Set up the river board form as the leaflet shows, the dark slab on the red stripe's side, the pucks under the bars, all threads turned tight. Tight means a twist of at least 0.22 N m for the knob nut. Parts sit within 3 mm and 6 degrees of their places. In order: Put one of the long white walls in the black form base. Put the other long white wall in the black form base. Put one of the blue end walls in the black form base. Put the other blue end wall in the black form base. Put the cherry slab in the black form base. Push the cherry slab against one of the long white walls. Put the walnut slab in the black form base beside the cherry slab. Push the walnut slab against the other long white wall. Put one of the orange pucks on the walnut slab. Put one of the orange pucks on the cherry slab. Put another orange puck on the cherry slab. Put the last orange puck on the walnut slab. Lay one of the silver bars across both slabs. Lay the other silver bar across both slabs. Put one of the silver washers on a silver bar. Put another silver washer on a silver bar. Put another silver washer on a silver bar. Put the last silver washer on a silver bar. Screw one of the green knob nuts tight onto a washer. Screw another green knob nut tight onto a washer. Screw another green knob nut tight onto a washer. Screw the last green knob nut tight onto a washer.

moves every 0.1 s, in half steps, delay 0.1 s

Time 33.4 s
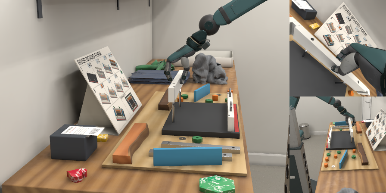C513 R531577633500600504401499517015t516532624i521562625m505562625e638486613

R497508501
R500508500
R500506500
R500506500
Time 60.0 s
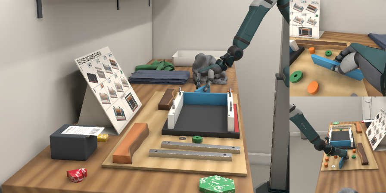C513 R568604724472581448412500547010t515532625i521556626m504557626e658491748

Rt501513496i499491497m500498498
R500498500t501516495i499489496m500496498
R501480503500500500500
R499460508t501514496
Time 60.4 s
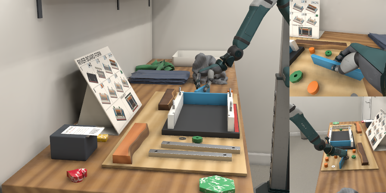C513 R568604724472581448412500547008t515534624i521555626m504557625e658491748

R496446522500504500500
R493442540500508500500
R488448564500512500500
R486458582500518500500
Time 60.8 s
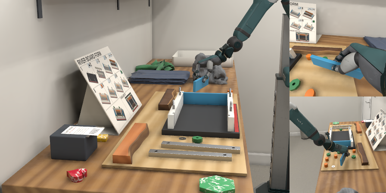C513 R567593730470581450414500551008t515534625i521555626m504557626e665487751

R483468594500520500500
R483472601500520500500
R487474602500520500500
R490474603500520500500
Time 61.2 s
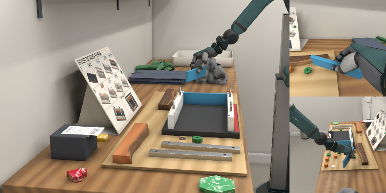C513 R563586750463581454422500563008t515534625i521555626m504557626e670485756

R494474605502520501500
R500474605502520501500
R507474605500522500500t503514495m501495497
R509474604500520500500
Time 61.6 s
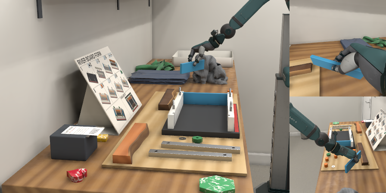C513 R562580772456581461433500574008t515534625i521555626m504557626e673484761

R510476596502518501500
R511478590502518501500
R510480581500516500500
R510484570500514500500
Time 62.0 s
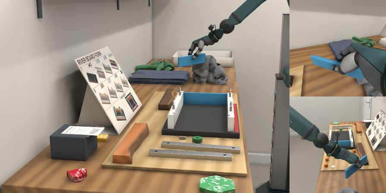C513 R563575791451581467444500583007t515534624i521555626m505557625e675483765

R508486559500510500500
R506488547500508500500
R506494528
R504498512500502500500
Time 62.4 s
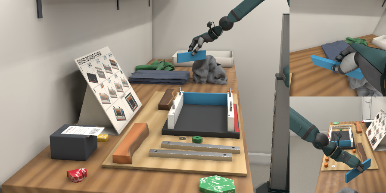C513 R564573802449581471450500587007t515534624i521555626m505557625e676483767

hold
hold
hold
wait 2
B503500500
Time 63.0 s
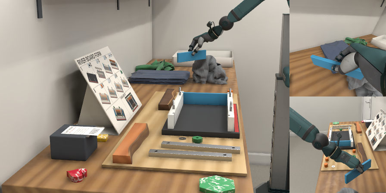C513 R565572803449581471450500587007t515534624i521555626m505557625e676483767

Rm500496499 B507500500
B512500500
B516500500
B519500501
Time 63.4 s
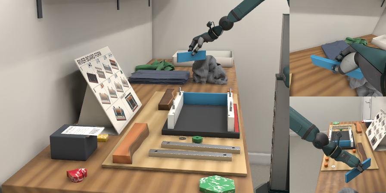C513 R564572801449581471450500587007t515534624i521555626m505557625e676483764

B522500501
B526500501
B530500501
B534500502
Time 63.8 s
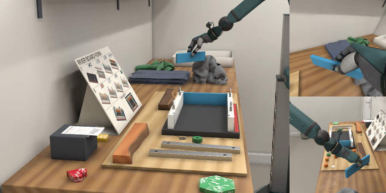C513 R562572791449581471450500587007t515534624i521555626m505557626e673483755

B537500502
B540500502
B544500502
B547500502
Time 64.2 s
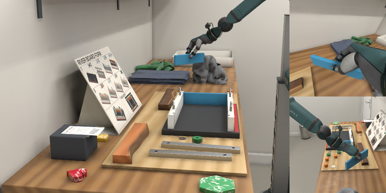C513 R558572775449581471450500587007t515534624i521555626m505557626e670483740

B550500502
B553500502
B556500502
B558500502
